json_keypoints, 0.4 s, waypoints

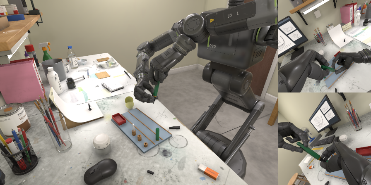R 507 -8 141, -8 97 -22, 100 9 3, 6, tips 15 35 125, 23 57 125, 6 56 125, -10 43 56, -22 42 51. L 505 19 231, -4 -22 -97, -97 26 -2, 8, tips 15 -34 125, 24 -56 126, 7 -59 125, -10 -42 59, -21 -41 53. Base. Camera 898 478 511, -48 -73 -48, -82 57 -4
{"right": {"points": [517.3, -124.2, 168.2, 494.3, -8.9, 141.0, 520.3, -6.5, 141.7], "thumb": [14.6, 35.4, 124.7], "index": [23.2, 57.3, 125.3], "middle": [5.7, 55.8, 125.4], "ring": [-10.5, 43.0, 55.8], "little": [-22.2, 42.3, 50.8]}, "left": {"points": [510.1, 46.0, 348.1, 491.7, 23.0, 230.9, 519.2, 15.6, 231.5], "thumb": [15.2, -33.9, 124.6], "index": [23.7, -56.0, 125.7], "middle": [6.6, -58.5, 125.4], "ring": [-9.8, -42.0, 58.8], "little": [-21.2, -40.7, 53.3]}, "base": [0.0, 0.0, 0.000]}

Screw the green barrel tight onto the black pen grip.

{"right": {"points": [517.4, -124.3, 168.3, 497.4, -8.7, 141.2, 517.3, -6.9, 141.7], "thumb": [15.3, 51.5, 119.4], "index": [22.0, 50.5, 122.4], "middle": [5.2, 47.6, 121.8], "ring": [-10.7, 43.2, 55.6], "little": [-21.8, 42.3, 50.6]}, "left": {"points": [511.2, 48.2, 347.3, 501.1, 27.7, 229.1, 513.8, 12.6, 232.3], "thumb": [15.7, -41.5, 122.4], "index": [22.9, -52.3, 124.5], "middle": [6.3, -53.9, 123.6], "ring": [-10.0, -41.4, 59.6], "little": [-21.4, -40.6, 54.0]}, "base": [0.0, 0.1, 0.000]}
